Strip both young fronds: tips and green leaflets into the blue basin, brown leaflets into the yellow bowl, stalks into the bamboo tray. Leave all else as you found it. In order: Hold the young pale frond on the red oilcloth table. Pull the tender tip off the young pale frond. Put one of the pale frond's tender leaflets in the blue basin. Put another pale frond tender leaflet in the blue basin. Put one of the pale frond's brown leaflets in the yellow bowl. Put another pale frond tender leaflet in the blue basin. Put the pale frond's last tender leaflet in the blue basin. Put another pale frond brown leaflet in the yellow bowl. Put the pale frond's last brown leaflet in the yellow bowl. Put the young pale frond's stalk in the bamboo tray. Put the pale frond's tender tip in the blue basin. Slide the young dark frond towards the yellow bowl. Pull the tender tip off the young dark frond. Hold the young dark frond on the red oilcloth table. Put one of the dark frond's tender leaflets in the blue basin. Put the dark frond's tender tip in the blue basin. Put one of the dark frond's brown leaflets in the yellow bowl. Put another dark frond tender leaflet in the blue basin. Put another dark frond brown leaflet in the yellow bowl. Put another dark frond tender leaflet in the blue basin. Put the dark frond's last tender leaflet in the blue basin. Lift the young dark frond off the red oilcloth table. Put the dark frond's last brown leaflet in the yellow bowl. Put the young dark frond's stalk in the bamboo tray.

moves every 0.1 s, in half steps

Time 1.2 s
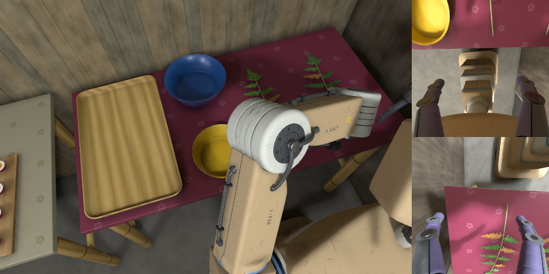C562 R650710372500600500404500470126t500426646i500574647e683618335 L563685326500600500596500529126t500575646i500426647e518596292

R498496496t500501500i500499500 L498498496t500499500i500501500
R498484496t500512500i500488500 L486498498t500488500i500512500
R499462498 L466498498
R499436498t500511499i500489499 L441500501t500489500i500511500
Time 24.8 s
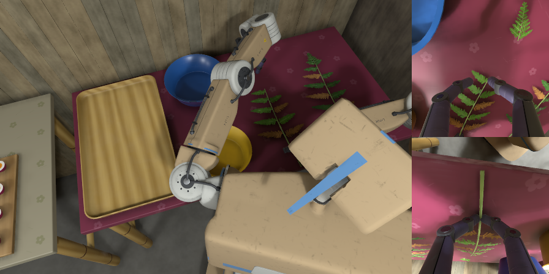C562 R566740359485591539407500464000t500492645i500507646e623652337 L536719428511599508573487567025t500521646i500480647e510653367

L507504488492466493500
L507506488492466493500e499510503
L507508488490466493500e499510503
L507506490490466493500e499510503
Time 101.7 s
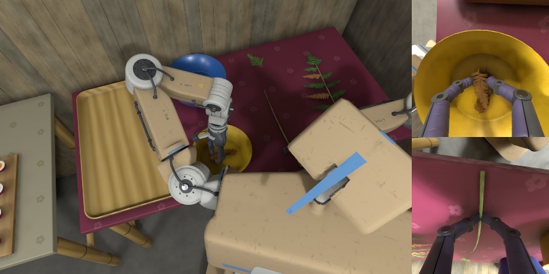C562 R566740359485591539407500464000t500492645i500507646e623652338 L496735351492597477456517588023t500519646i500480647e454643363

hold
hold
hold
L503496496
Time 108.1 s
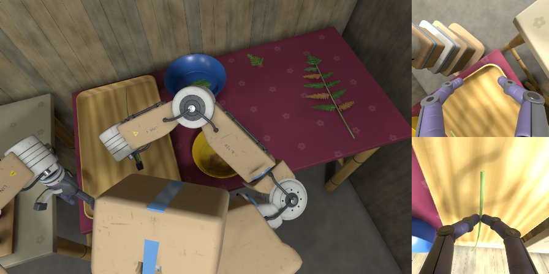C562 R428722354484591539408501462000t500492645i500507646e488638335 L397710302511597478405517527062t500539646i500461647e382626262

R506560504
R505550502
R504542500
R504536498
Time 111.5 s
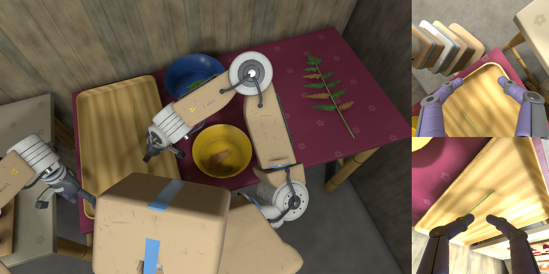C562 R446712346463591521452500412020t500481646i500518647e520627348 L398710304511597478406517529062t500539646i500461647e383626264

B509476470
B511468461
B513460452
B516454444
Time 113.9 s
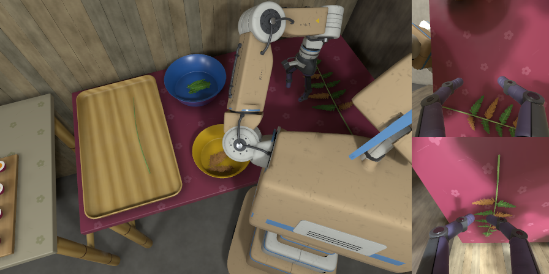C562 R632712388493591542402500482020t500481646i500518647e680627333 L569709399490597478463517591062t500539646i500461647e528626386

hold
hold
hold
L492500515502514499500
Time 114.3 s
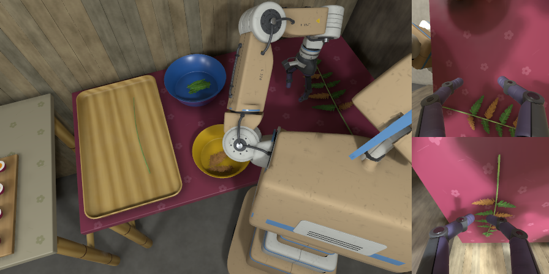C562 R632712388492591542402500482020t500481646i500518647e680627333 L568710399490597478464517592062t500539646i500461647e528626386

L486502535504532498500
L480506551506548499500
L473508566506558499500
L469508576508568498500e524510500
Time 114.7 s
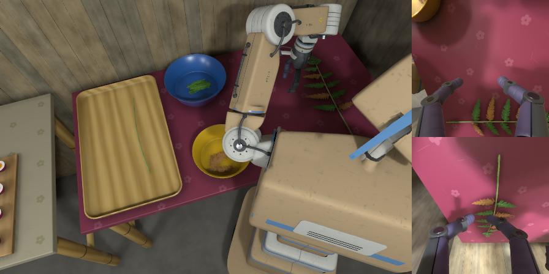C562 R632712388492591542402500482020t500481646i500518647e680627333 L564711413484598487501514599062t500540646i500461647e533626384

L466510582510574498500e512520512
L463510586510576498500e503526521
L464510583510574498500e493526523
L465512585510576498500e484526523
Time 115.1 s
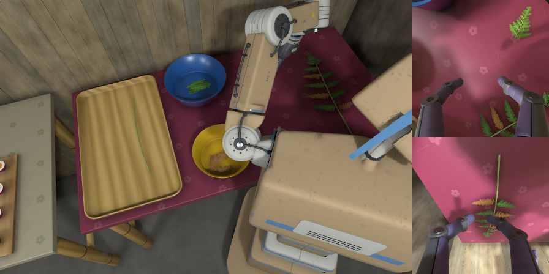C562 R632712388492591542402500482020t500481646i500518647e680627333 L556714432483599502555508583062t500540646i500461647e533630387

L463510586510574498500e477530526
L465510585510574498500e470536530
L465510585510576498500e465542530
L464510579510570498500e469542528
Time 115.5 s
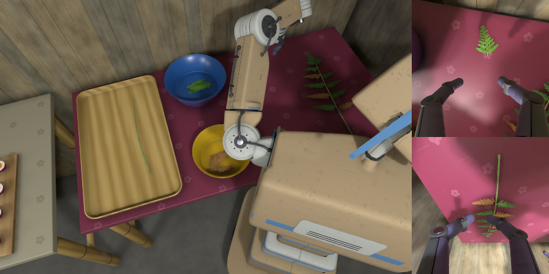C562 R632712388492591542402500482020t500481646i500518647e680627333 L549717451490598515591502541062t500540646i500461647e527637393

L466510573510566498500e473540523
L474506558508552498500e486536518
L481504544506538499500e497530512
L490500522504520500500e499520507
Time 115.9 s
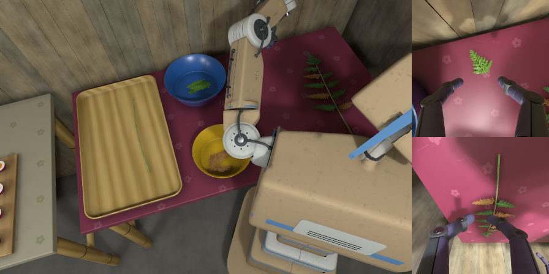C562 R632712388492591542402500482020t500481646i500518647e680627333 L544719464498598522600501507062t500540646i500461647e523644397

L497498504
L498496496502502499500
hold
hold
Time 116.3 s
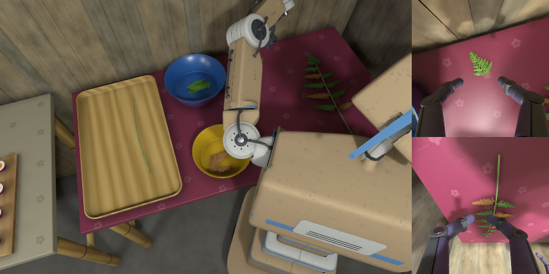C562 R632712388492591542402500482020t500481646i500518647e680627333 L544719464499597523600500505062t500540646i500461647e522644397

hold
hold
L502498495
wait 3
Lt500502500i500498500
Lt500510502i500490502
Lt500522503i500477502
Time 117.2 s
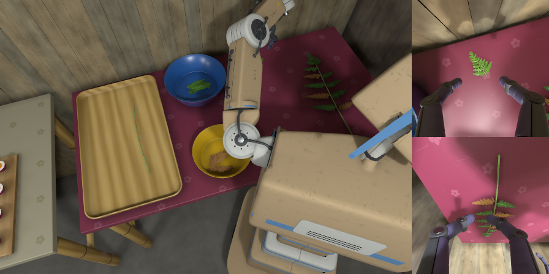C562 R632712388492591542402500482020t500481646i500518647e680627333 L544719464499597523600500505073t500545647i500456648e522644397

L500496496t500526501i500470500
Lt500523499i500474498
Lt500515497
Lt500509498
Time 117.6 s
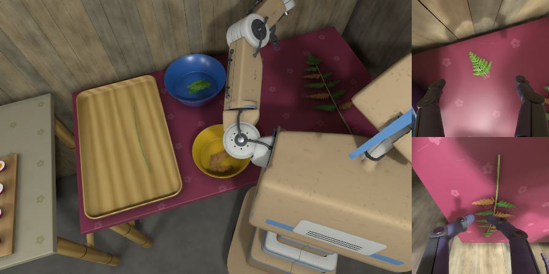C562 R632712388492591542402500482020t500481646i500518647e680627333 L544719464499597523600500505126t500573647i500427647e522644397

hold
Lt500501500
L500500496t500487500i500512500
L499502498
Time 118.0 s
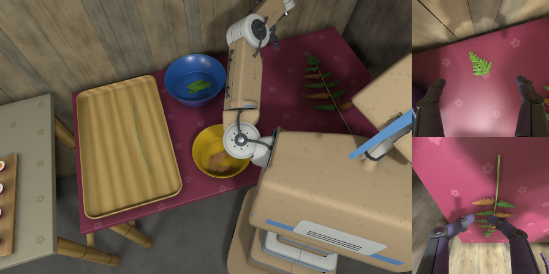C562 R632712388492591542402500482020t500481646i500518647e680627333 L544719464499597523600500505119t500568647i500432648e522644397

L500504500i500511499
L500504500t500493499i500509499
L499504498500502500500t500494500i500511500e511518506
L499506498t500494500i500512500
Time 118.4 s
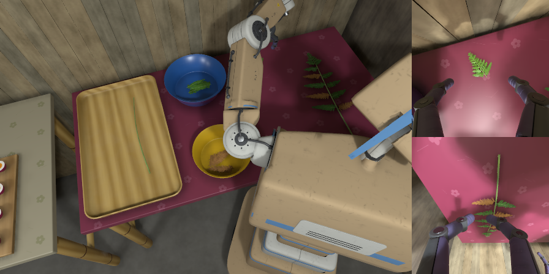C562 R632712388492591542402500482020t500481646i500518647e680627333 L544720465499597522600500504096t500558646i500445647e523646398

L497506499t500494500i500512500
L499504498500502500500t500493500i500511496
L499504498t500493500i500512491
L500504500t500492500i500507493
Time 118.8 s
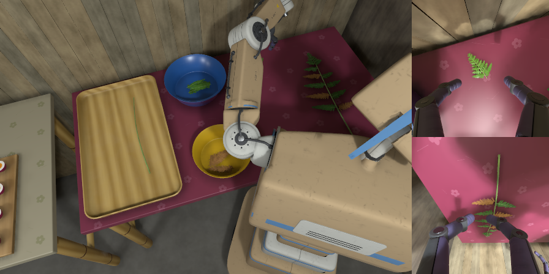C562 R632712388492591542402500482020t500481646i500518647e680627333 L544722466499598522600500504072t500550646i500461641e523647398

L500504500t500492498i500505494
L499504498500502500500t500492494i500503495e511516504
L499506498t500492491e505520506
L498510496t500495494i500501498
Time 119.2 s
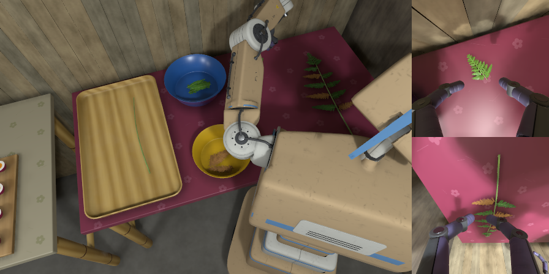C562 R632712388492591542402500482020t500481646i500518647e680627333 L544724466500598522600500503058t500539639i500465635e524650399

L498516496t500496494
L500524496t500498500i500502499
L500532496t500498503i500506499
L500532496t500500499i500499500
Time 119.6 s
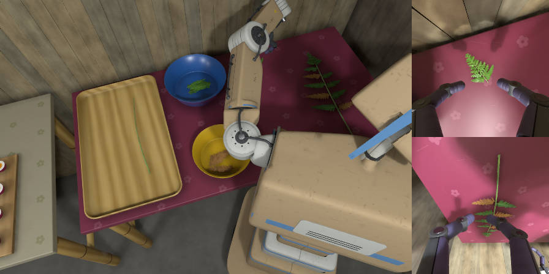C562 R632712388492591542402500482020t500481646i500518647e680627333 L544730466499598522600500503052t500537639i500468635e523653400

L500530496t500499497
L500532496
L498530496t500500498e503532507
L498530496
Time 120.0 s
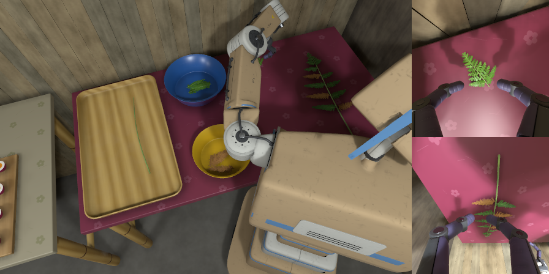C562 R632712388492591541402500482020t500481646i500518647e680627333 L544738466499598522600500503055t500536635i500465635e523657401

L498528496
L500526496
L499518494
hold
